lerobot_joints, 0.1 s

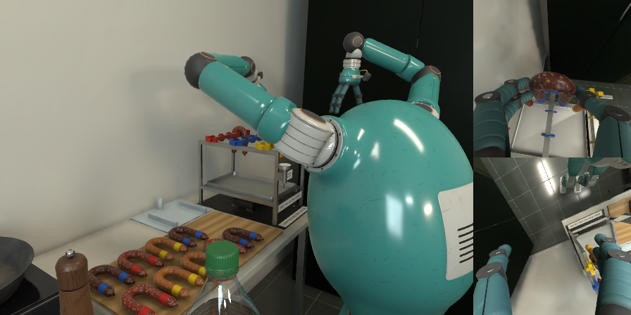R joints 123 91 -66 115 127 -111 -30, 330 -279 402, 0 0 -100, 0 100 0, 126, tips 0 -75 146, 12 74 147, -12 74 147. L joints 125 52 -86 88 -65 43 -92, 571 -65 390, 37 -65 -66, -89 -45 -5, 65, tips 0 43 145, 12 -41 147, -12 -38 146. Torso joints 461. Base. Camera -476 757 504, 81 -54 -23, -55 -83 1
{"right_j1.pos": 122.8, "right_j2.pos": 91.4, "right_j3.pos": -66.2, "right_j4.pos": 115.2, "right_j5.pos": 127.1, "right_j6.pos": -110.7, "right_j7.pos": -30.2, "right_grip.pos": 100, "right_thumb_x.pos": 0.0, "right_thumb_y.pos": -74.9, "right_thumb_z.pos": 145.6, "right_index_x.pos": 11.5, "right_index_y.pos": 73.7, "right_index_z.pos": 146.7, "right_middle_x.pos": -11.5, "right_middle_y.pos": 73.7, "right_middle_z.pos": 146.7, "left_j1.pos": 124.6, "left_j2.pos": 51.7, "left_j3.pos": -86.2, "left_j4.pos": 87.7, "left_j5.pos": -65.4, "left_j6.pos": 42.8, "left_j7.pos": -92.2, "left_grip.pos": 51, "left_thumb_x.pos": 0.0, "left_thumb_y.pos": 42.7, "left_thumb_z.pos": 145.2, "left_index_x.pos": 11.5, "left_index_y.pos": -40.6, "left_index_z.pos": 146.6, "left_middle_x.pos": -11.5, "left_middle_y.pos": -37.7, "left_middle_z.pos": 146.1, "t1.pos": 461.2, "forward.pos": 0.0, "left.pos": 0.0, "turn_left.pos": 0.0}

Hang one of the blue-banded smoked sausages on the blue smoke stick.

{"right_j1.pos": 122.8, "right_j2.pos": 91.3, "right_j3.pos": -66.2, "right_j4.pos": 115.2, "right_j5.pos": 127.1, "right_j6.pos": -110.7, "right_j7.pos": -30.2, "right_grip.pos": 100, "right_thumb_x.pos": 0.0, "right_thumb_y.pos": -74.9, "right_thumb_z.pos": 145.6, "right_index_x.pos": 11.5, "right_index_y.pos": 73.6, "right_index_z.pos": 146.8, "right_middle_x.pos": -11.5, "right_middle_y.pos": 73.6, "right_middle_z.pos": 146.8, "left_j1.pos": 123.6, "left_j2.pos": 52.2, "left_j3.pos": -88.6, "left_j4.pos": 91.2, "left_j5.pos": -69.3, "left_j6.pos": 38.3, "left_j7.pos": -87.0, "left_grip.pos": 40, "left_thumb_x.pos": 0.0, "left_thumb_y.pos": 26.1, "left_thumb_z.pos": 142.6, "left_index_x.pos": 11.5, "left_index_y.pos": -25.2, "left_index_z.pos": 144.6, "left_middle_x.pos": -11.5, "left_middle_y.pos": -26.0, "left_middle_z.pos": 144.5, "t1.pos": 461.1, "forward.pos": 0.0, "left.pos": 0.0, "turn_left.pos": 0.0}
